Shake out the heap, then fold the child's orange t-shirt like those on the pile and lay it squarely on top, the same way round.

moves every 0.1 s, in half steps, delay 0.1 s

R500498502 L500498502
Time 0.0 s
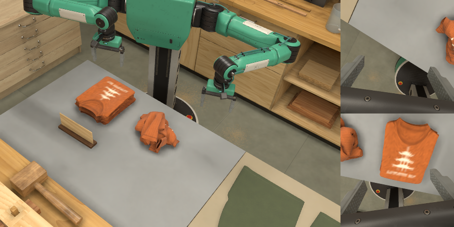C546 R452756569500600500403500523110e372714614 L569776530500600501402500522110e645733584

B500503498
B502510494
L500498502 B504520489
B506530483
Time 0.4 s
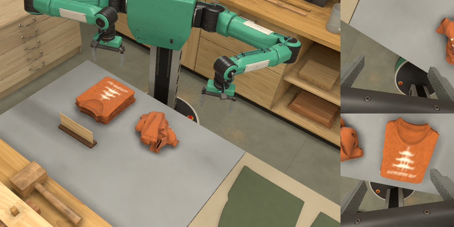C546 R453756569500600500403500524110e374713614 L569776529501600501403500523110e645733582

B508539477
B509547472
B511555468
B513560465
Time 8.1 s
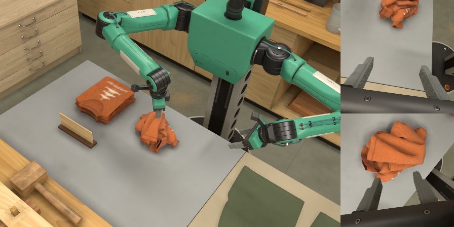C546 R508781524503597524487477596054e453721587 L584772485442571540557500582080e701742500

R534552473512512504500
R535554471512512504500
R535554471512514504500
R536554473512514504495
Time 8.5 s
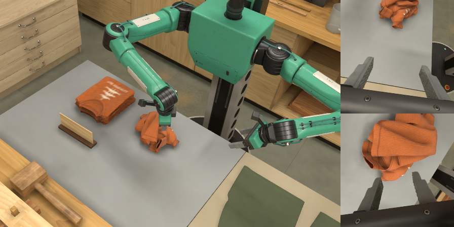C546 R515791518503595531496469595051e462728575 L584772486442571540557500582080e701742501

R536552473512512504500
R534550475512512504500
R520530485
R507508497502502500500
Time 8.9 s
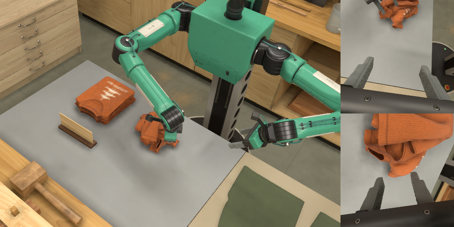C546 R524805511504591541507459591046e473736566 L584772485442571540557500582080e701742500

R497498504
hold
hold
hold
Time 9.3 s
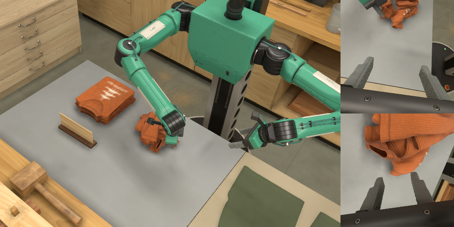C546 R524806510504591542508458590046e474737565 L584772486442571540557500582080e701742500

hold
R497498504 L497500504
hold
hold
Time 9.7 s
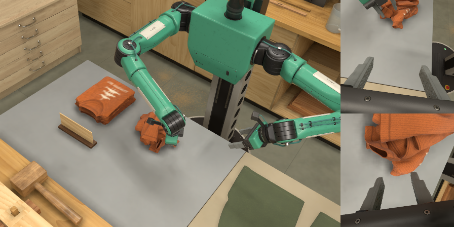C546 R524806510504591542508458590046e474737565 L584772486442571540557500582080e701742500

R500498502
hold
R499510508
R499532518
R498548526
R498552528
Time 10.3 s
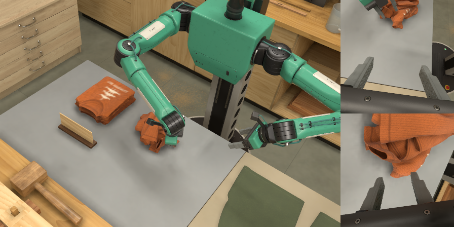C546 R524808511504591542508458590046e473739565 L584772486442571540557500582080e701742500

R500552528
R500552528
R499540522
hold
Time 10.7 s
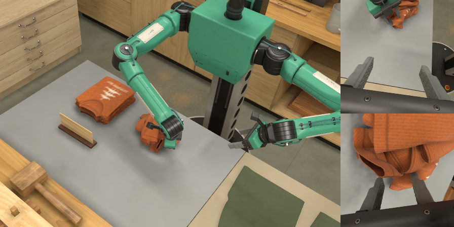C546 R524821517504591542508458590046e471745567 L584772486442571540557500582080e701742500

R499502504
hold
R500498502500500500491
hold
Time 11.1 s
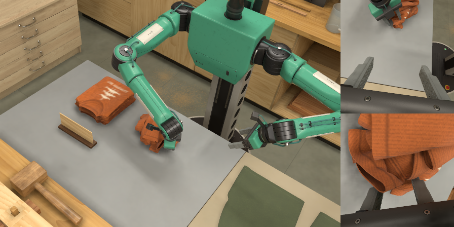C546 R524823518504591542508458590046e470746568 L584772486442571540557500582080e701742500

hold
hold
R499498504500500500490
hold
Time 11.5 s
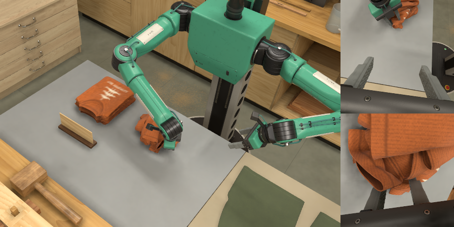C546 R524823518504591542508457590029e470746568 L584772486442571540557500582080e701742500

hold
hold
R500500502498500500490
hold
hold
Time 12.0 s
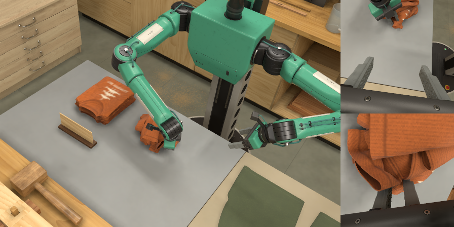C546 R524823518504590542508457590019e470746568 L584772486442571540557500582080e701742500

hold
R500498502500500500492
hold
hold
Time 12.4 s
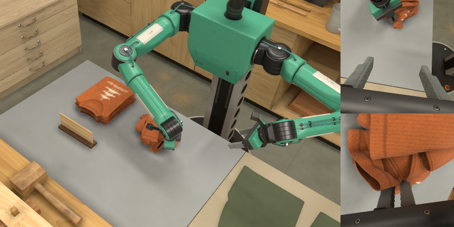C546 R524823518504591542508458590010e470746568 L584772486442571540557500582080e701742500

hold
R502498502500500500495
R502498502500500500495
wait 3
R499500504500500500490
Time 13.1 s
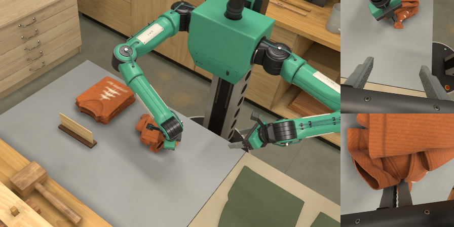C546 R524823518504591542508458590004e470746568 L584772486442571540557500582080e701742500

hold
hold
R500498502
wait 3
R502466502492506501500e489474506
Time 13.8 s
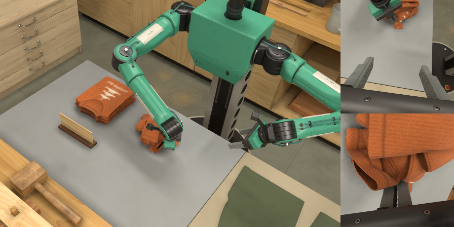C546 R524823518504590542508457590004e470746568 L584772486442571540557500582080e701742500

R506434501484510500500e475452517 Le497494495
R508418501480514499500
R508416503480514499500
R506420501482512499500
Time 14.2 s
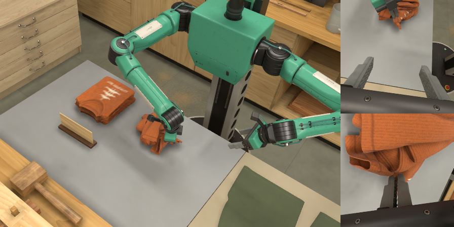C546 R525812518506594533513466593003e466738571 L584772485442571540557500582080e701741500

R508420501482512499500
R508418501482514497500
R506418501482512497500
R499414504486512496500
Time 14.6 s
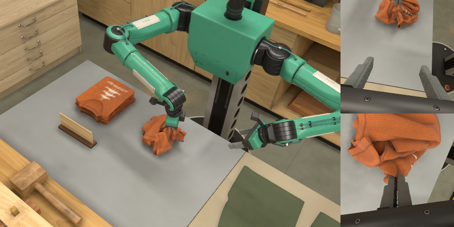C546 R527797518508597521521478595003e461728577 L584772485442571540557500582080e701741500

R495410507489512494500e484456528
R491410509491510493500e483458530
R491410509491510493500e486464528
R489410508493510493500e485466530
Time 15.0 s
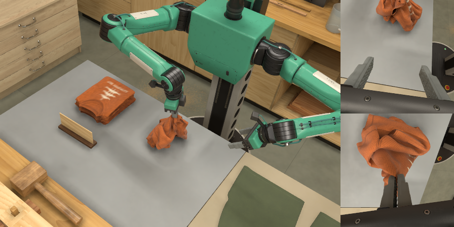C546 R526779518513599510529487595003e457719583 L584772486442571540557500582080e701741500

R489410508493510493500e487464530
R491408509491510493500
R491408509491510493500
R491410509493510491500
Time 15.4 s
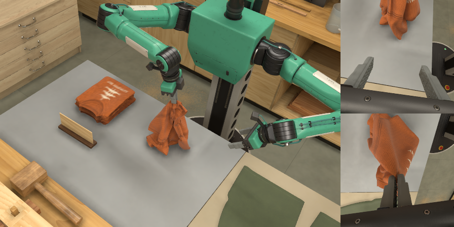C546 R524758520519598502536491593003e454711590 L584772486442571540557500582080e701741500

R491410509493510491500
R489408508491510493500
R489408508491510493500e500462526
R491408509491510493500
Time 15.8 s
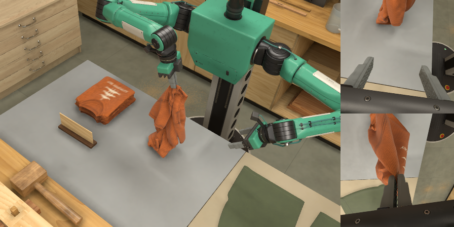C546 R522741521525597496541493591003e452705596 L584772486442571540557500582080e701741500

R491410507491512493500
R491410509493512493500
R489408508493510493500
R489408508491510493500
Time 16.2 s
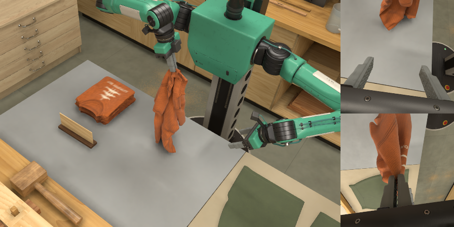C546 R520720522529595487549497587003e453697601 L584772486442571540557500582080e701741500

R489408508491510493500
R491408509491510493500
R491416509491510493500e512468516
R495446507
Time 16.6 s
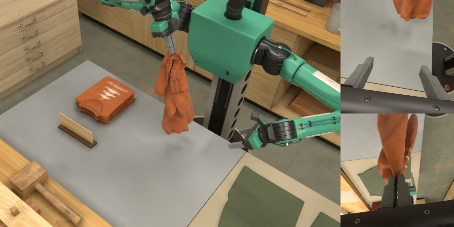C546 R518700523533592479555499583003e454691605 L584772486442571540557500582080e701741500

R497478506
hold
hold
hold
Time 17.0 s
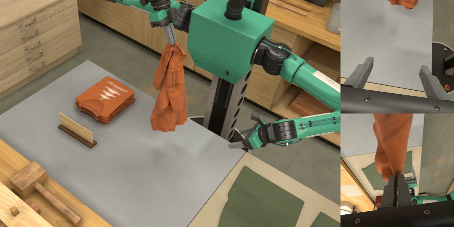C546 R517693524534591476557500582003e455688607 L584772486442571540557500582080e701741500

hold
hold
R499500506
hold
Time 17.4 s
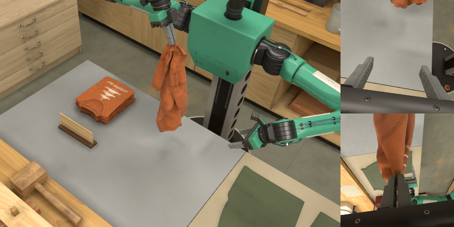C546 R517694523534591476557500582003e455688607 L584772486442571540557500582080e701741500

hold
hold
hold
hold
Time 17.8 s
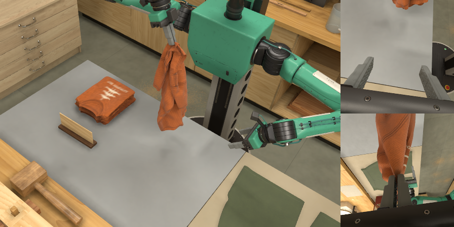C546 R517694524534591476557500582003e455688607 L584772486442571540557500582080e701741500

hold
hold
hold
hold
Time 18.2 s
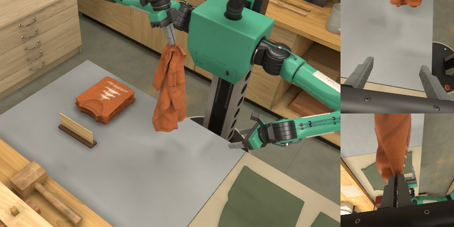C546 R517694524534591476557500582003e455688607 L584772486442571540557500582080e701741500

hold
hold
hold
hold
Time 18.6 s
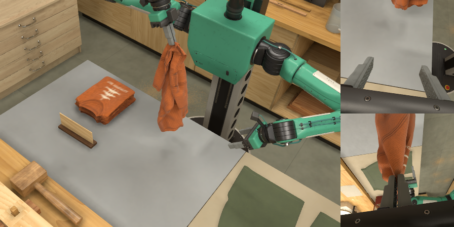C546 R517694524534591476557500582003e455688607 L584772486442571540557500582080e701741500

hold
hold
hold
hold
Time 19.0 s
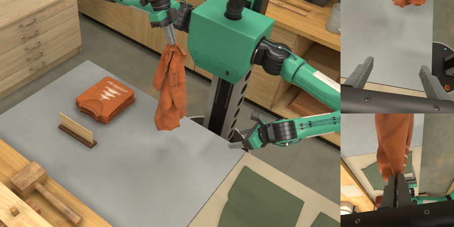C546 R517694524534591476557500582003e455688607 L584772486442571540557500582080e701741500

hold
hold
hold
hold
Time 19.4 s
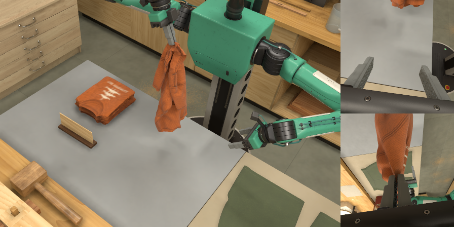C546 R517694524534591476557500582003e455688607 L584772486442571540557500582080e701741500

hold
hold
hold
hold
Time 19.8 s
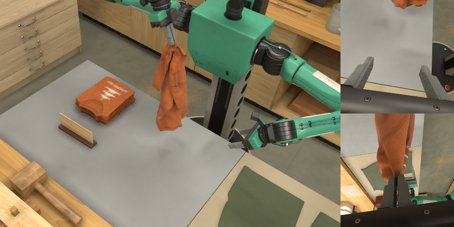C546 R517694524534591476557500582003e455688607 L584772486442571540557500582080e701741500

hold
hold
hold
hold
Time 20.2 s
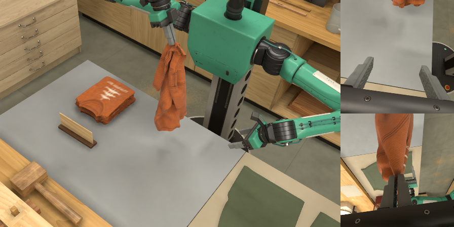C546 R517694524534591476557500582003e455688607 L584772486442571540557500582080e701741500

hold
hold
hold
hold
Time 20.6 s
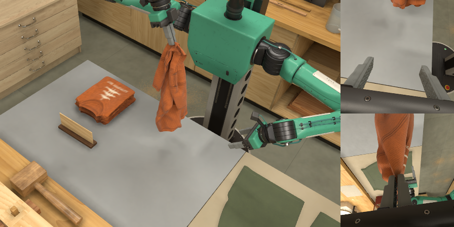C546 R517694524534591476557500582003e455688607 L584772486442571540557500582080e701741500

hold
hold
hold
hold
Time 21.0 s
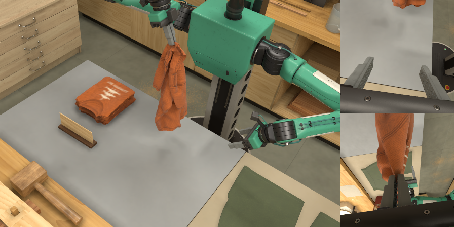C546 R517694524534591476557500582003e455688607 L584772486442571540557500582080e701741500

L474468510505502507500
L451440519512502516497
L438426523513500520500
L438428523513500520500
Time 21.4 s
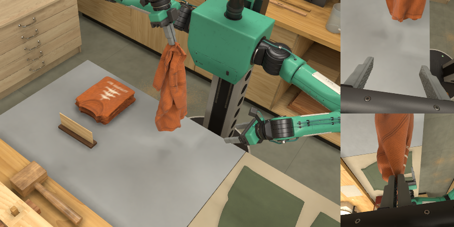C546 R517694524534591476557500582003e455688607 L579766487439566544558500582080e698742498

L440428525513500520500
L442428524513500520496
L442428524513500520500
L440426523513500520500
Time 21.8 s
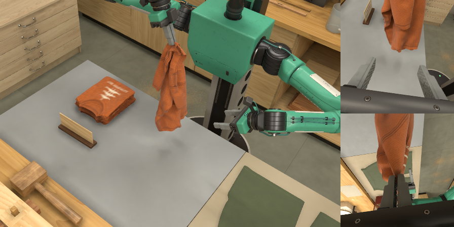C546 R517694524534591476557500582003e455688607 L565750492429550550558500582073e692742493

L440428522513500520500
L440428522515500520497
L442428524515500520500e455500475
L446432522511500520500e457494477
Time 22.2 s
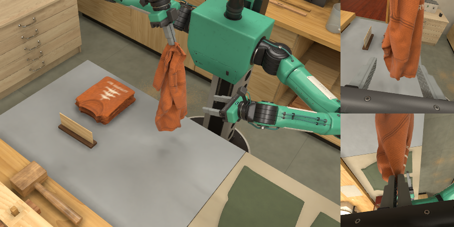C546 R517694524534591476557500582003e455688607 L553737496424536554558500582070e682743487

L465456515506500513500e470496485
Re503508496 Le487506494
hold
hold
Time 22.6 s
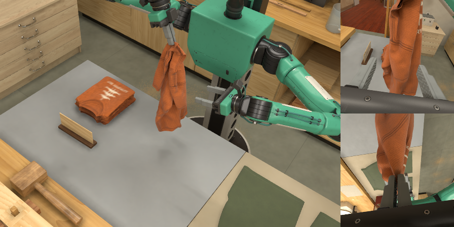C546 R517694524534591476557500582003e455687607 L546728498421526556558500581070e677742484

hold
hold
R499498504
L497500506
hold
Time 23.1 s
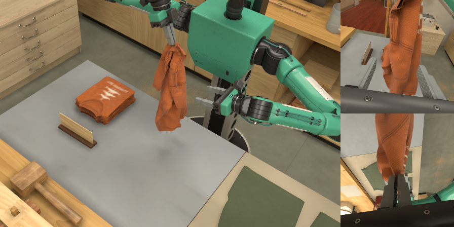C546 R517694524534591476557500582003e455688607 L546728498421526556558500582070e677743484

L499498504
hold
hold
L478498515502498502493
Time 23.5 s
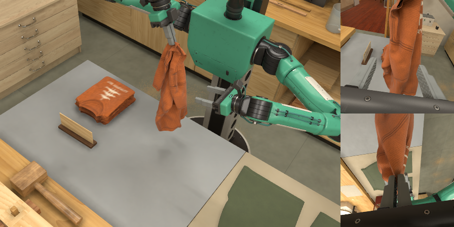C546 R517694524534591476557500582003e455688607 L546728499421526556558500581070e676743484

L456498524504498503485
L443500530504500503500
L443498528501500504493
L447498529501500504500e452500483
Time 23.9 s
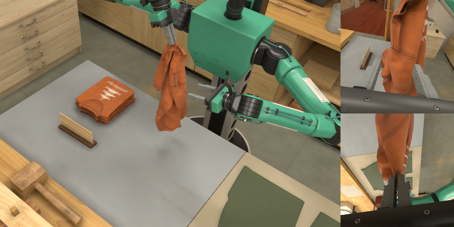C546 R517694524534591476557500582003e455688607 L537728503421523556558500582048e670744481

L449498529503500505500e452496485
L458500526
L464506525
L468508526
